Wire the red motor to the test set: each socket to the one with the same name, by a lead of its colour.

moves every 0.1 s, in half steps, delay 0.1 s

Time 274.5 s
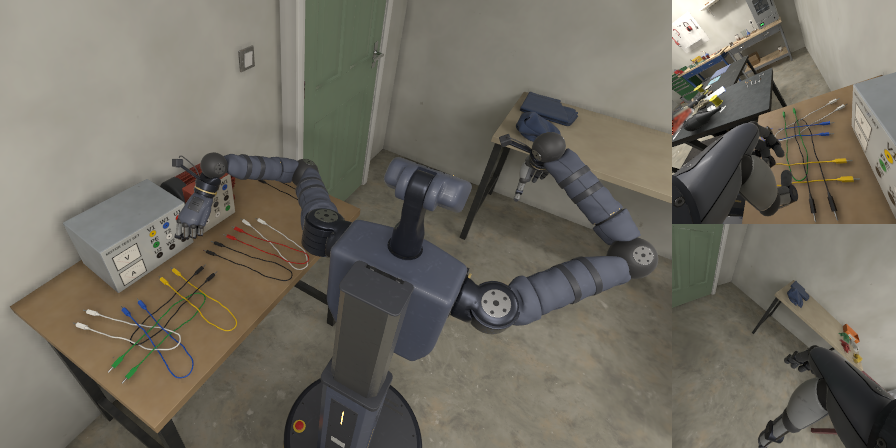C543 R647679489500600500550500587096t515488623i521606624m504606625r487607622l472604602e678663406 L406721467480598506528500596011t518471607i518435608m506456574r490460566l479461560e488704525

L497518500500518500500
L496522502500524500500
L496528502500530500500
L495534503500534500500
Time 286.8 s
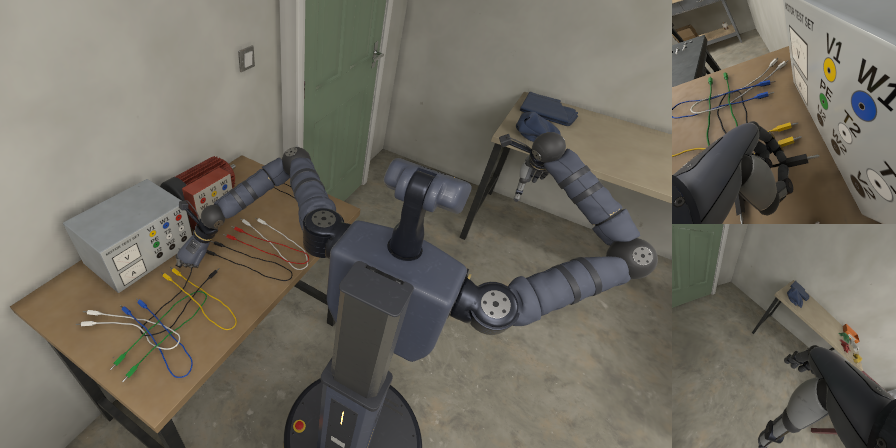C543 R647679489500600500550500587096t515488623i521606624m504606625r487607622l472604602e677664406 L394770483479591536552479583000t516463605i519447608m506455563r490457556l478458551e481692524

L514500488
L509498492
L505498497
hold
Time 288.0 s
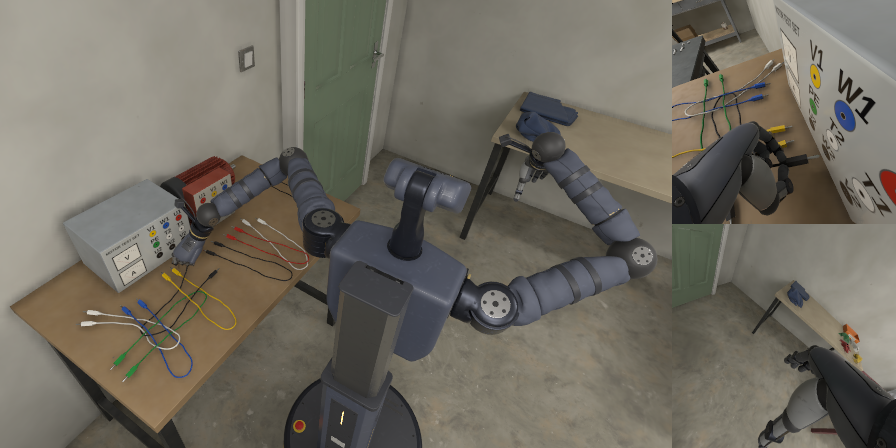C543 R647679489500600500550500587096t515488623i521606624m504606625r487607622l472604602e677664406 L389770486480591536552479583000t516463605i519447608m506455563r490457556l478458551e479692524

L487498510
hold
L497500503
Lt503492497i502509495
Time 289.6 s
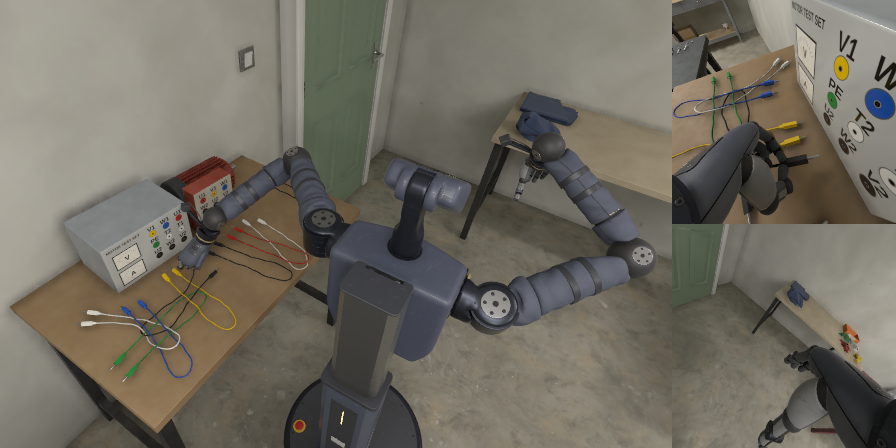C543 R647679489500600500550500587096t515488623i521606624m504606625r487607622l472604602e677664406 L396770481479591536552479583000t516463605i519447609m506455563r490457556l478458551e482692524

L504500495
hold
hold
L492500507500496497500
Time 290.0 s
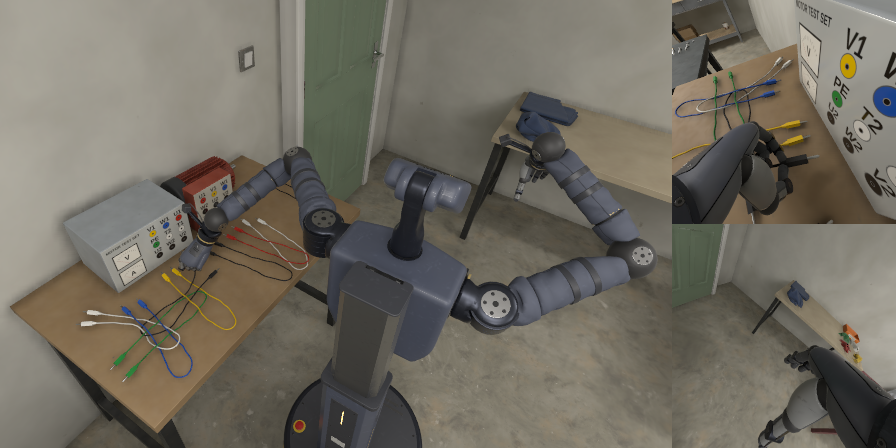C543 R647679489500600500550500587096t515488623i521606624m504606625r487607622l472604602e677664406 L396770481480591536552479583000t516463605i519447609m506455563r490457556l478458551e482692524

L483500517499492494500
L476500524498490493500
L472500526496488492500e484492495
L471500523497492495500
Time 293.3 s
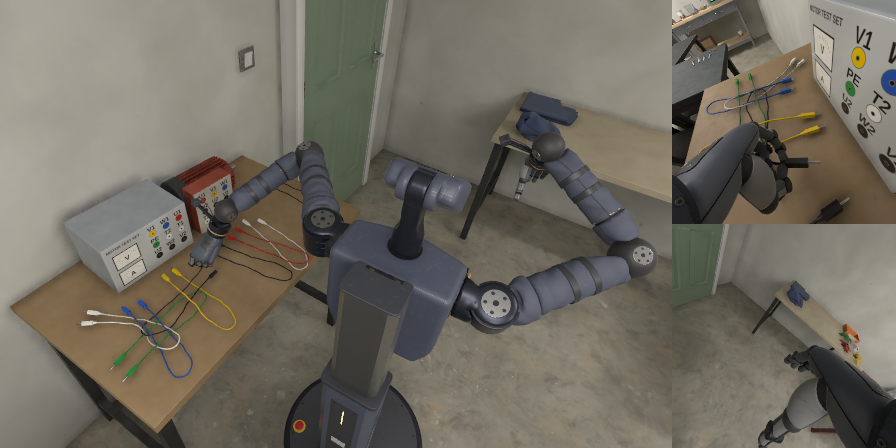C543 R647679489500600500550500587096t515488623i521606624m504606625r487607622l472604602e678664406 L411765478483595524549487586000t516461605i521447609m506455563r490457556l478458551e498687527

L588500483486512502500t504488493i502514490e588498502
L584510485486512502500t504485492i503516488e588516496
L575524486487510500500t503490495i503513492m500500499l501500499
L549544490490506500500t502492497i502510494
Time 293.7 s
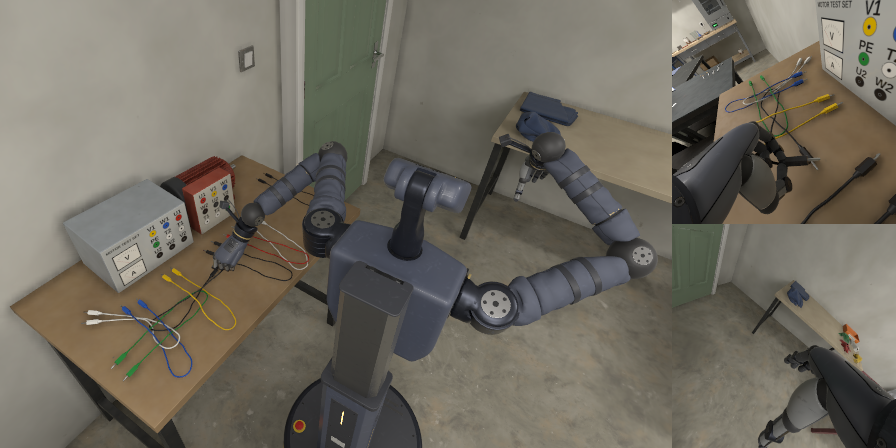C543 R647679489500600500550500587096t515488623i521606624m504606625r487607622l472604602e677663406 L429766475483597516557496582000t516460604i519448607m506455563r490457556l478458551e516690527

L521558496493504499500
L503554500
L499538502t503493497i502510494m500500501
L500518500500500500500t502499500i501502497m500501503r500501502l500501501
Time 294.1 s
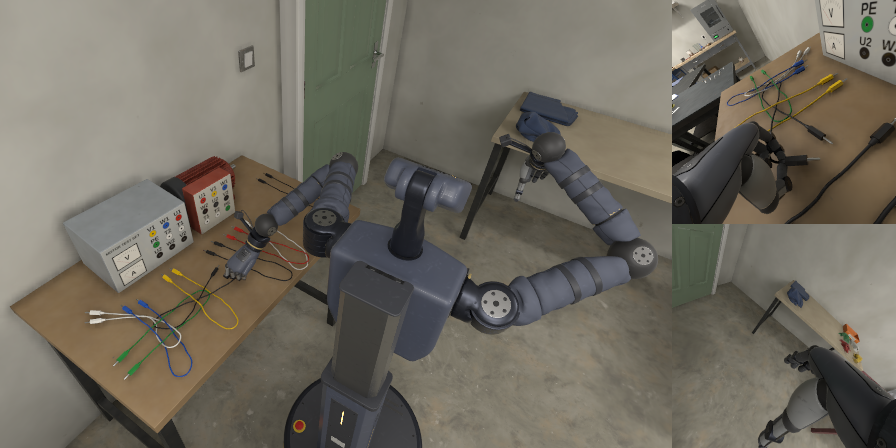C543 R647679489500600500550500587096t515488623i521606624m504606625r487607622l472604602e678664406 L434777474484598512559500581000t516460604i519448608m506455562r490457555l478458550e519698526

Lt500511503i498488500m500501508r500502506l500501503
Lt500519503i497478500r500501506l501502505
Lt499519502i496479501m500501508r500502508l501502507
Lt500512501m500500506r500501505
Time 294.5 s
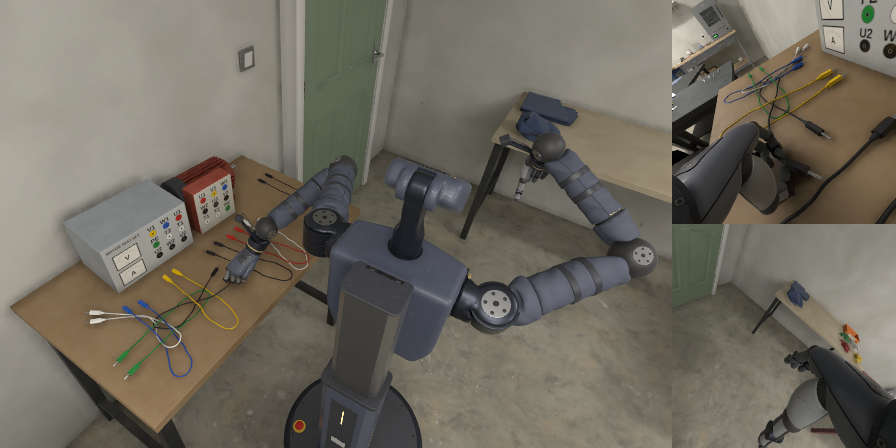C543 R648679489500600500550500587096t515488623i521606624m504606625r487607622l472604602e678664406 L434778474484598512559500581009t516470607i518437608m506456569r490459560l478459554e519699526

L498500499t500505499i500496499r500501503l500501504
Lr500500501l500500502
L500498500
L501490498
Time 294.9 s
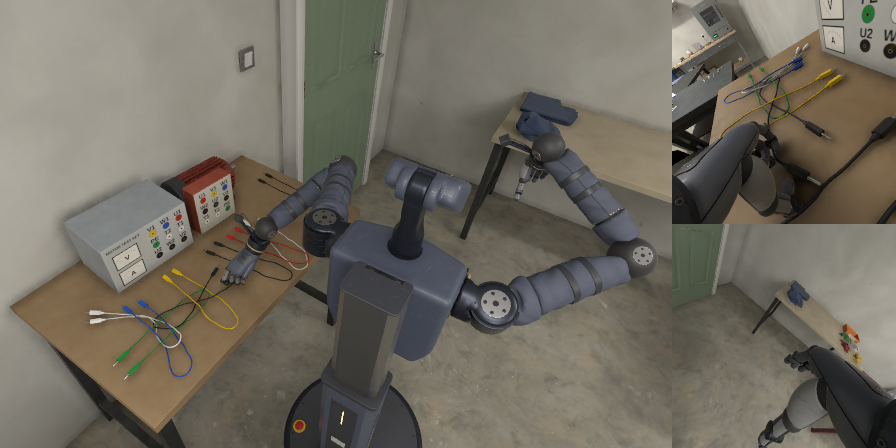C543 R647679489500600500550500587096t515488623i521606624m504606625r487607622l472604602e678664406 L434778474484598512559500581026t516482606i517425607m506456575r490460566l479461560e519699526

L503482497
L511470493
L516464490
L520460485
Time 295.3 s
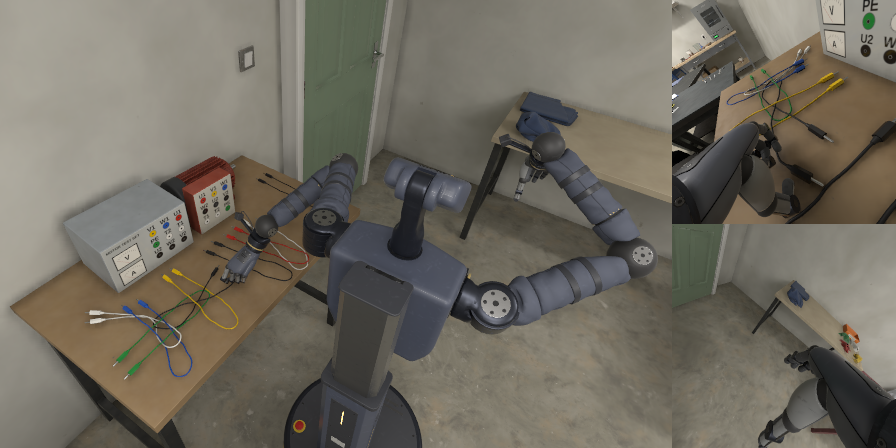C543 R647679489500600500550500587096t515488623i521606624m504606625r487607622l472604602e678664406 L435773473484598512559500581026t516482606i517425607m506456575r490460566l479461560e521695526

L521464483
L518472487
L513480490
L507490495
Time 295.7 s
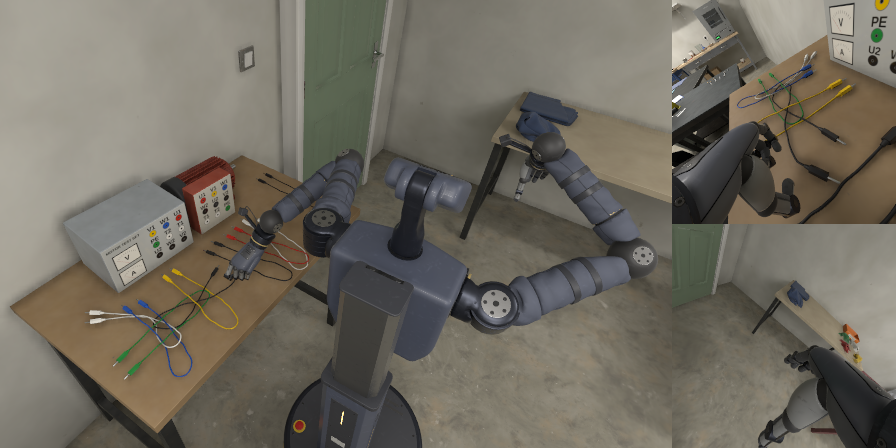C543 R647679489500600500550500587096t515488623i521606624m504606625r487607622l472604602e678664406 L439766470484598512559500581026t516482606i517425607m506456575r490460566l479461560e524691525

hold
hold
Lt501492500i501508500
Lt501494500i500502500
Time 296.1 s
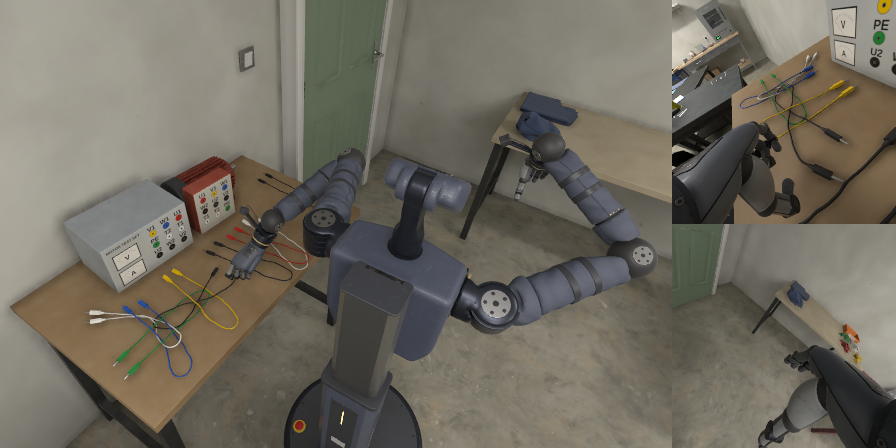C543 R647679489500600500550500587096t515488623i521606624m504606625r487607622l472604602e678664406 L440766469484598512559500581024t516480606i517427607m506456575r490460566l479461560e525691525

Lt501492498i501508497m500500498r500500498l500500498
Lt500498500i500504500m500500499r500500501l501500500
Lt500496500m499500500r500500501
Lt500500501i500502502m500500501l500500501
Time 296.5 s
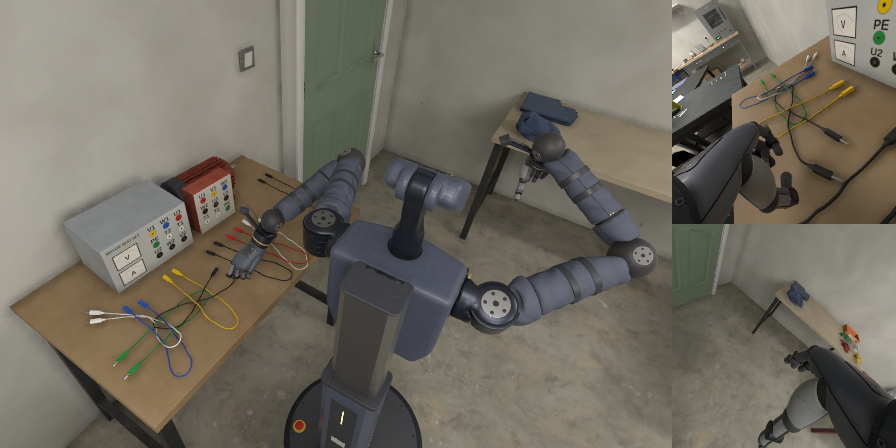C543 R647679489500600500550500587096t515488623i521606624m504606625r487607622l472604602e678664406 L440766469484598512559500581014t517474606i517433606m506456573r490460566l479461559e525691525

Lt500499501i500502501
Lt500499499i500504499r500500499
Lt501489495i502512494m500500497r500500497l500500498
Lt501497499i501503499m499500500r500500499l500500499
Lt500502502i499496502m500500501r500500501l501500500
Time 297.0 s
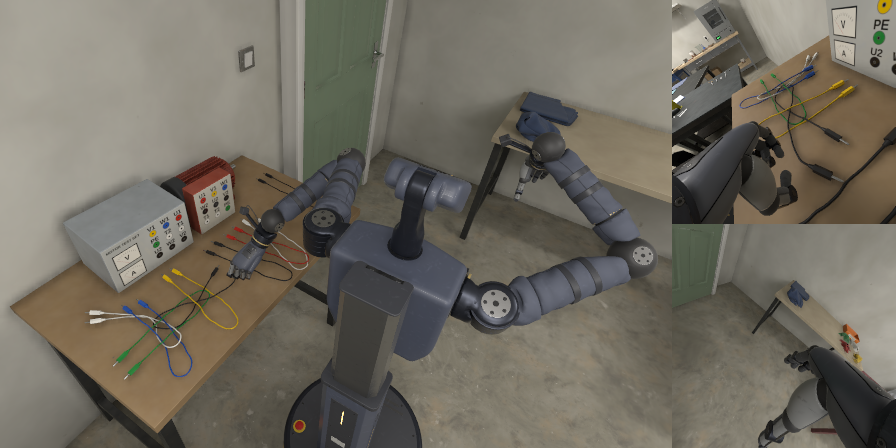C543 R647679489500600500550500587096t515488623i521606624m504606625r487607622l472604602e678664406 L440766469484598512559500581007t517469605i518439606m506456573r490460565l479461559e525691525

Ll500500501
Ll500500501
hold
hold
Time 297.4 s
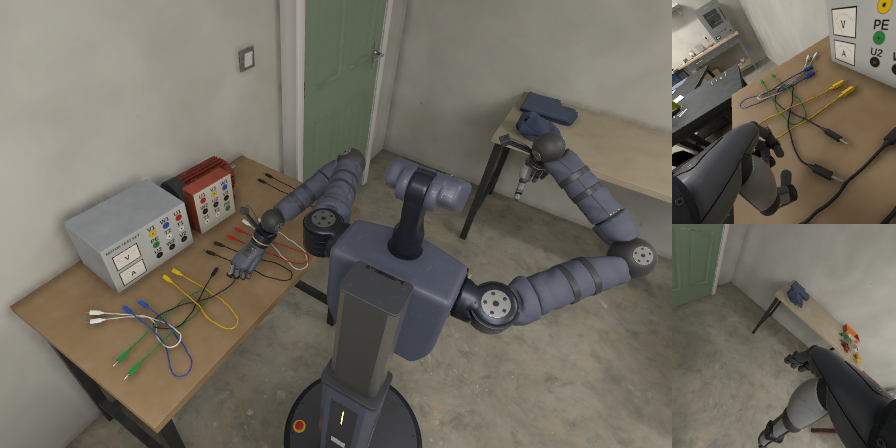C543 R647679489500600500550500587096t515488623i521606624m504606625r487607622l472604602e678664406 L440766469484598512559500581011t517471607i517435608m506456574r490460566l479461560e525691525

L496502502500506500500t500502500i500498500
L491504505500514500500
L488506508500520500500
L486508512500526500500t500501500
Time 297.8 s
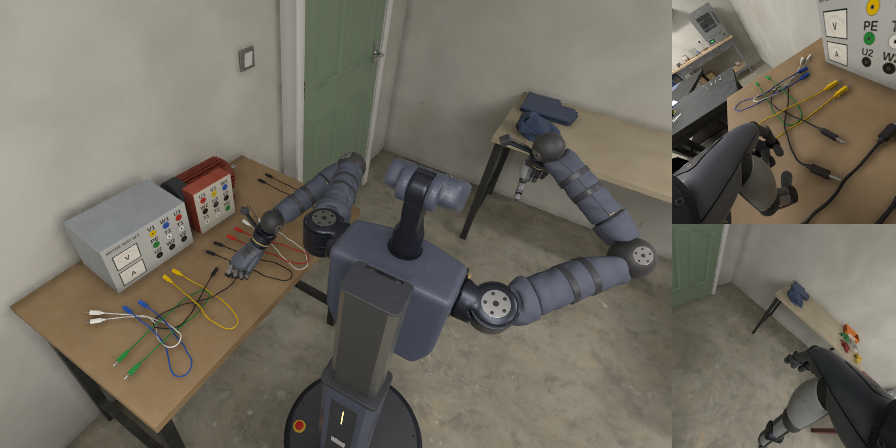C543 R647679489500600500550500587096t515488623i521606624m504606625r487607622l472604602e678664406 L439766470485598513564500577013t517473607i517433608m506456574r490460566l479461560e525694525

L482510513500530500500
L482514513500532500500
L483522512500526500500
L485532509502518501500
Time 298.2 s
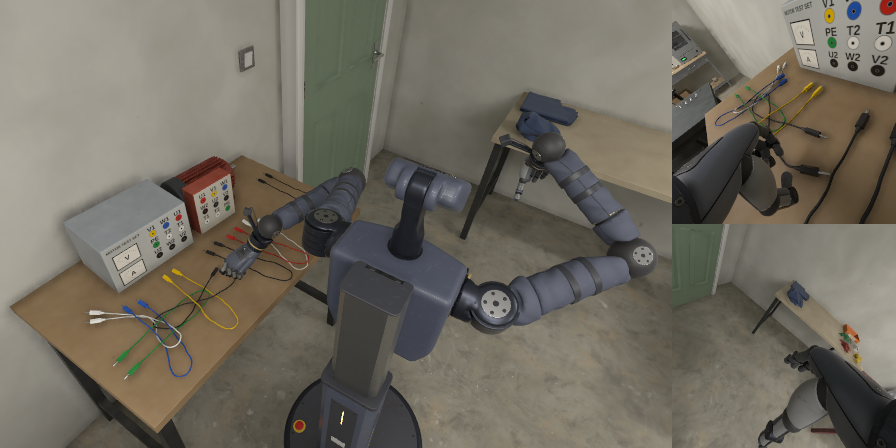C543 R647679489500600500550500587096t515488623i521606624m504606625r487607622l472604602e678664406 L435769473488598516579500561014t517473607i517433608m506456574r490460566l479461560e527708523

L492536504502510501500
L499538502
L500530500
L500522500
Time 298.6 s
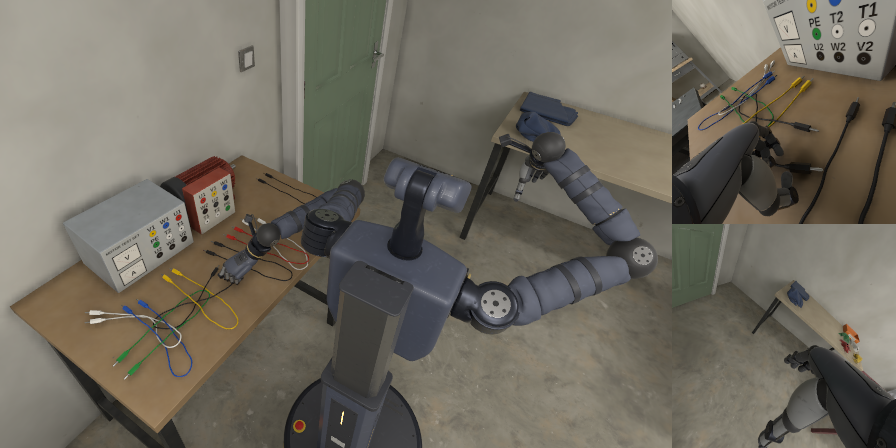C543 R647679489500600500550500587096t515488623i521606624m504606625r487607622l472604602e678664406 L434777474489598517583500556014t517473607i517433608m506456574r490460566l479461560e527718520

L500512500
hold
hold
Lt500496500i500504500
Lt500495500i500505500
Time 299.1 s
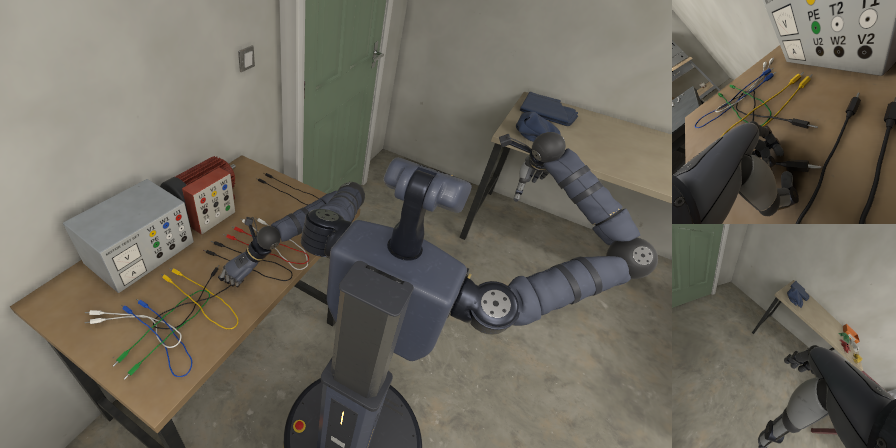C543 R647679489500600500550500587096t515488623i521606624m504606625r487607622l472604602e678664406 L434779474488598517583500556013t517473607i517434608m506456574r490460566l479461560e527720519

Li500505500
Li501505500
Lt500498500i501505500
Li501505500
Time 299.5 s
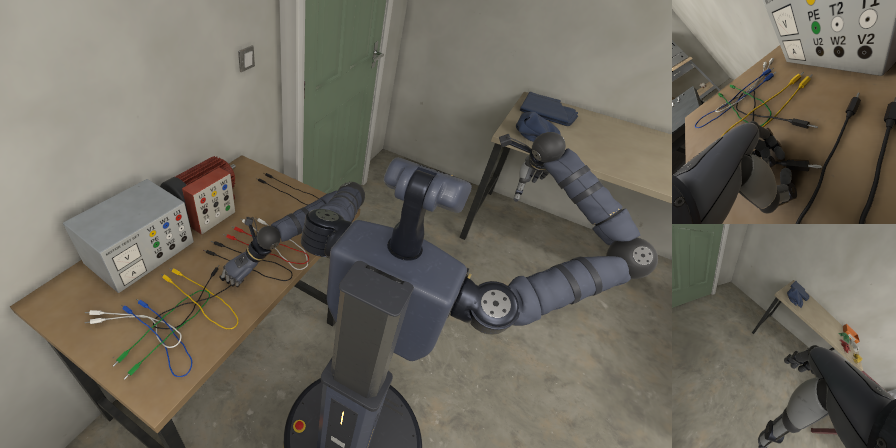C543 R647679489500600500550500587096t515488623i521606624m504606625r487607622l472604602e678664406 L434779474488598517583500556005t517468607i518440608m506456574r490460566l479461560e527720519

Lt500497500i500505500
Lt500498500i500505500
Lt500498498i500503498
Lt501494496i501506496m500500497r500500497l501500497
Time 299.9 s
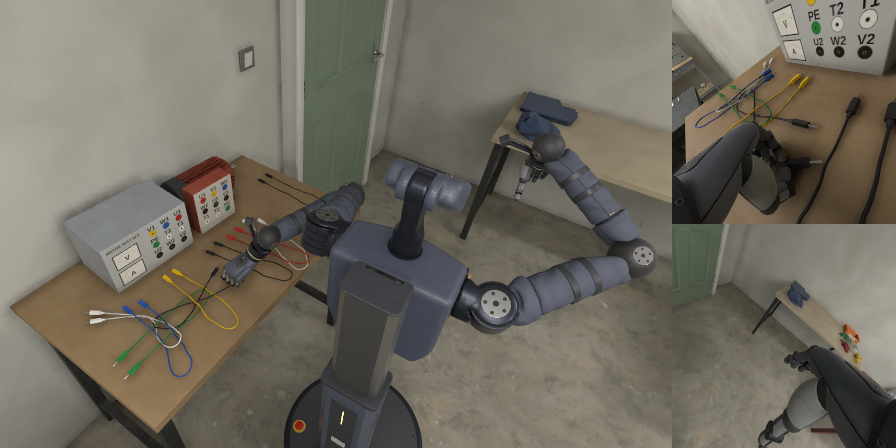C543 R647679489500600500550500587096t515488623i521606624m504606625r487607622l472604602e678664406 L434779474488598517583500556000t517466606i519445608m506457574r490460566l479461560e527720519

L500498500t501494497i501506497
L500486500m500500497r500500497
L500470500t501495498m500500497r500500497l501500497
L494452501501496498500t501494498i501505498m500500497
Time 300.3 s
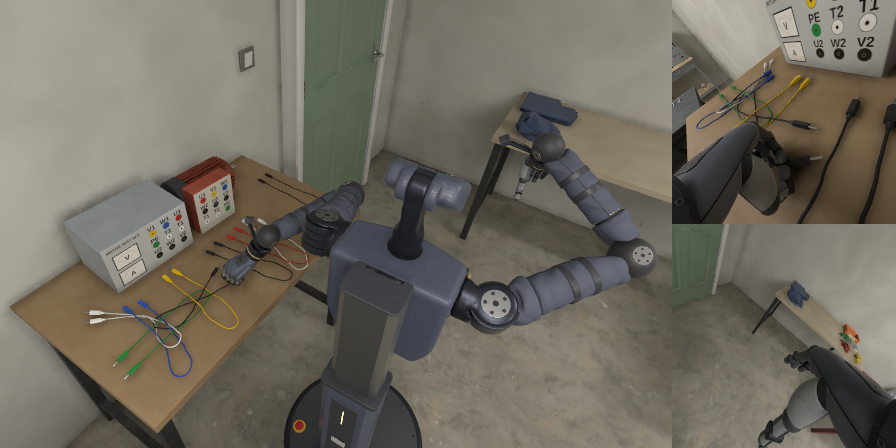C543 R647679489500600500550500587096t515488623i521606624m504606625r487607622l472604602e678664406 L434776474488598517583500556000t518464605i519447607m507456570r490460562l479461556e527718520

L485440503503492497500m500500497r500500497l500500498
L455448508507484495500i501506497m500500497r500500497l500500498
L428466514511478493500t501494497m500500497l500500498e403442528
L409484514512472492500m500500497r499499498l500499498e391448520
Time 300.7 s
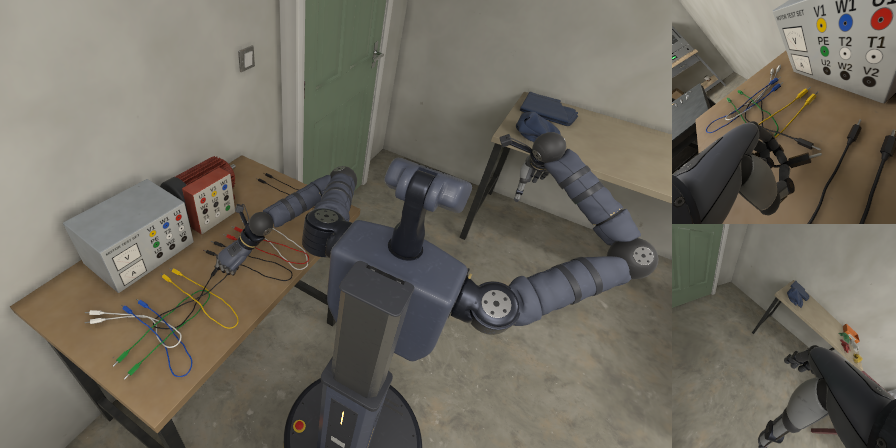C543 R648679489500600500550500587096t515488623i521606624m504606625r487607622l472604602e678664406 L425765476490597521576494564000t518464606i519447607m507456566r491460559l479461553e514706526

L406496515513468490500t500493497i501506497m500500497e390452509
L409502514513468490500t501492496i502508496m500499498r500499498l500499499e398464500
L418506513512470492500t501490495i502509495r500499499l500499499e411478493
L432512512509476495500t501489494i501511493m500499499e431488491
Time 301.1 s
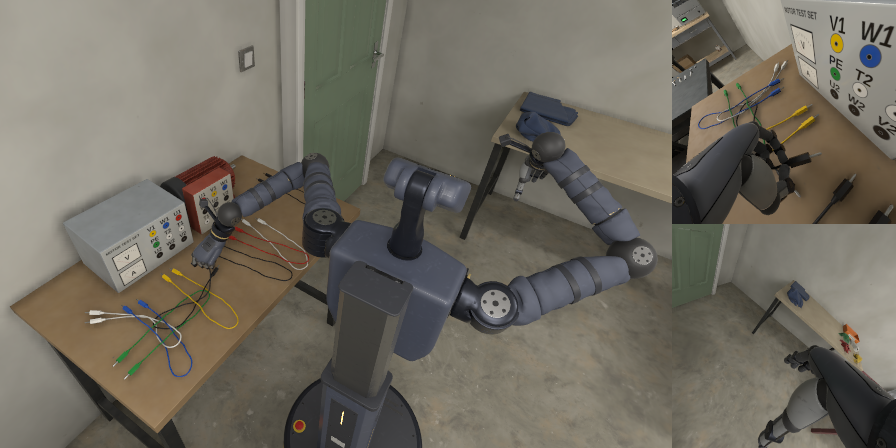C543 R647679489500600500549500587096t515488623i521606624m504606625r487607622l472604602e678664406 L408765479492596527561484577000t518463606i522448608m507456563r490459557l479460552e496699527

L446516510505484497500t501487493i500511492r500499499l500499499
L464516507504490498500t502487493i502512492r500499499
L479514504503494500500r500499499
L492508501t502487493r499499499
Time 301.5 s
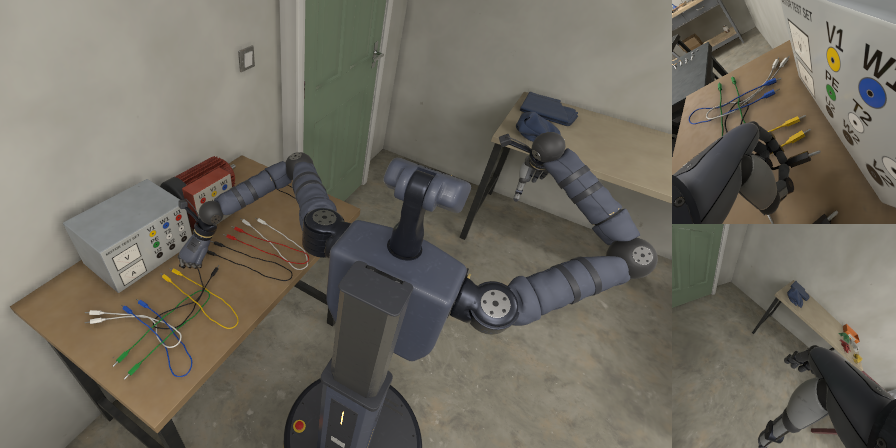C543 R647679489500600500550500587096t515488623i521606624m504606625r487607622l472604602e678664406 L397768481491595530551479583000t517463606i519448607m507455563r490458556l478459551e484698525

L497504500
hold
hold
L492498507498500499500
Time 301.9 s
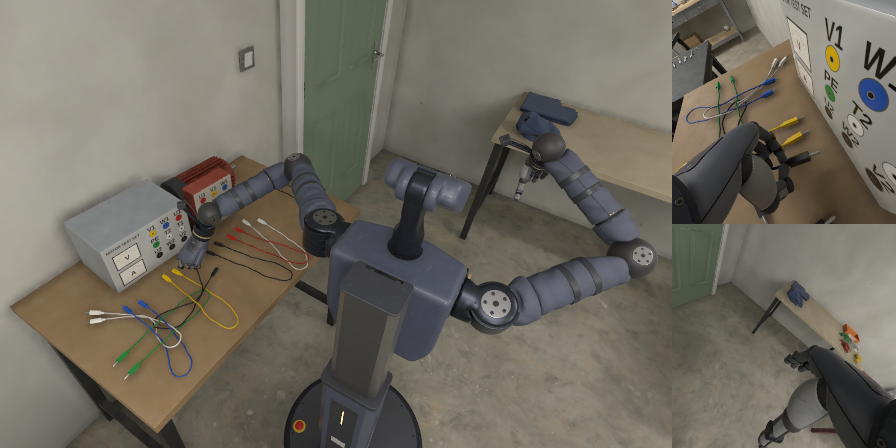C543 R647679489500600500550500587096t515488623i521606624m504606625r487607622l472604602e678664406 L397769481491595530551479583000t517462606i519448607m507455563r490457556l478458551e482698524

L482498513
L473500517497500497500
L471500517
L472500519
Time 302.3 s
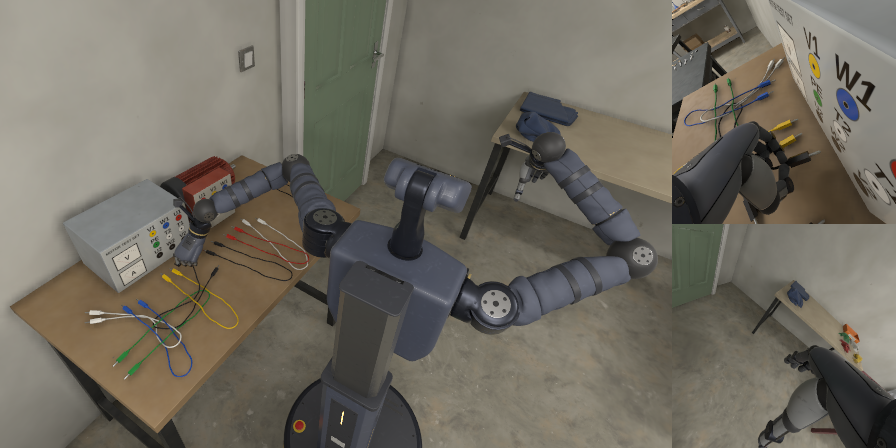C543 R647679489500600500550500587096t515488623i521606624m504606625r487607622l472604602e678664406 L392769484492596528551479584000t517462606i519448607m507455563r490457556l478458551e480699524

L476500517
L483500512
L488498508
hold
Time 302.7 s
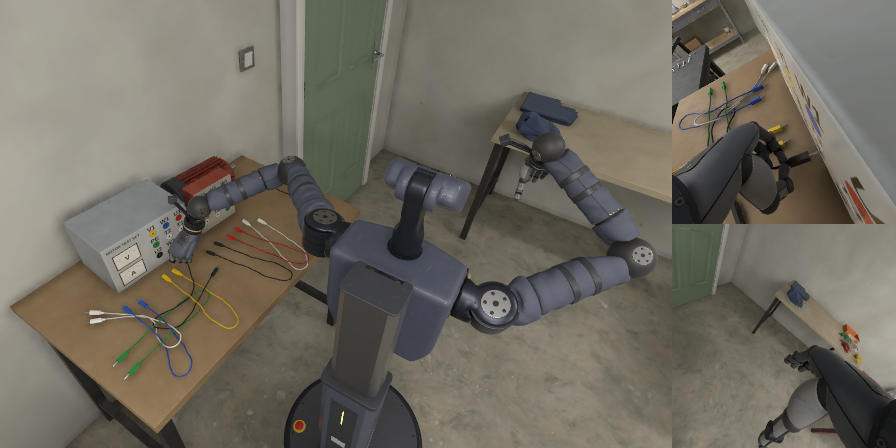C543 R647679489500600500550500587096t515488623i521606624m504606625r487607622l472604602e678664406 L388769487493596528550479584000t517462606i519448607m507455563r490457556l478458551e478700523

L496500505500502500500t503486492i503513492
hold
hold
L503500500
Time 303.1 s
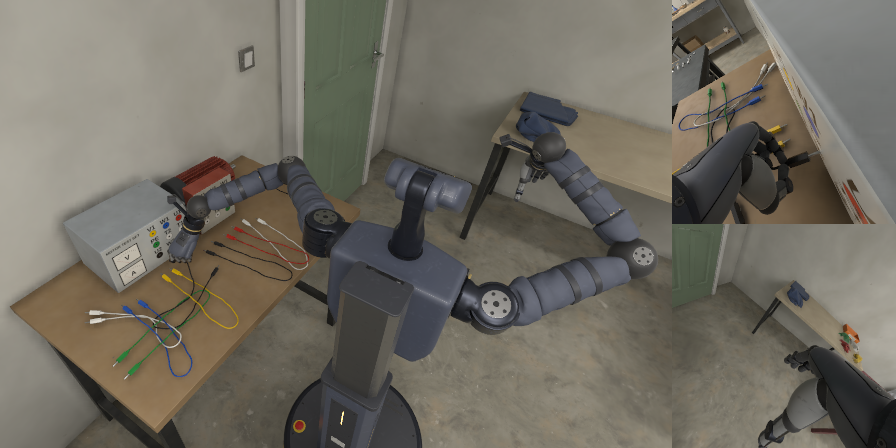C543 R648679489500600500550500587096t515488623i521606624m504606625r487607622l472604602e678664406 L388769487493596528551479584000t516462606i519448608m507455563r490457556l478458551e478700523

L509498495
L517500488
L524500483
L529500480
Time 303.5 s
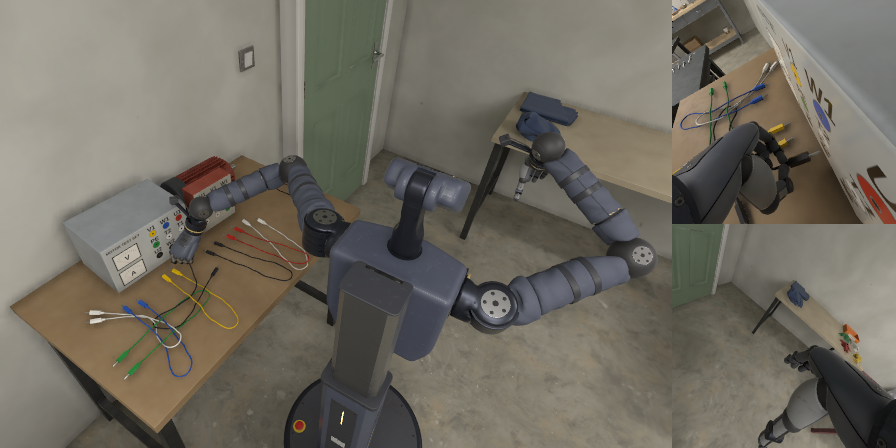C543 R647679489500600500550500587096t515488623i521606624m504606625r487607622l472604602e678664406 L390769485493596528551480583000t517462606i519448607m507455563r490457556l478458551e479700523

L529500480
L525500482
L518500484
L512500489
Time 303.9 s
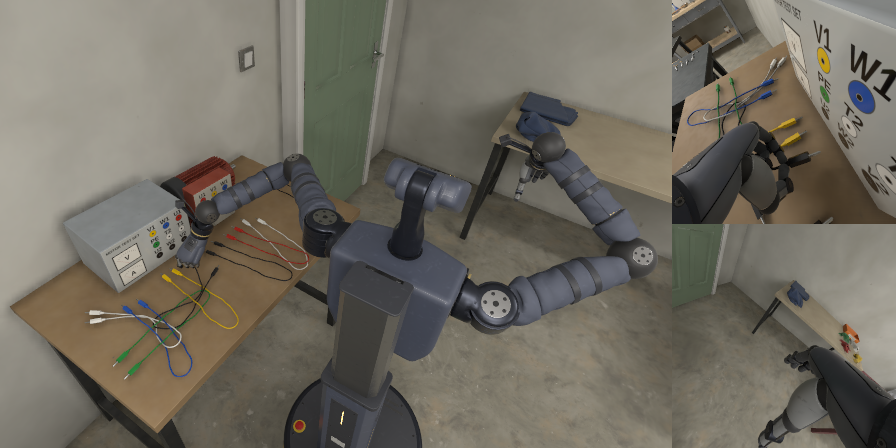C543 R647679489500600500550500587096t515488623i521606624m504606625r487607622l472604602e678664406 L396769481493596528551479583000t517462606i519448607m507455563r490457556l478458551e482699524

L508500493
hold
hold
hold
L491498508
